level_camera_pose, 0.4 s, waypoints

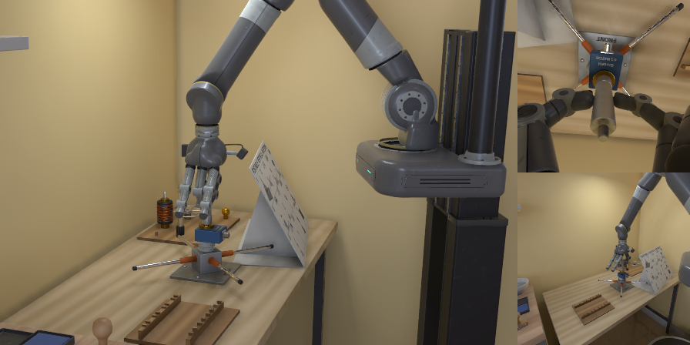R -122 475 1709, 0 100 1, -23 1 -97, 22, tips 0 -24 158, 30 124 157, 0 22 160, -30 122 160. Base. Camera 656, 0 22 98, 100 -2 0
R469619677500600501477501403022t500500500i500500500m500500500r500500500 B500500500

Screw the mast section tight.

R469619677500600501413501451006t500506497i500487511m500492497r500489509
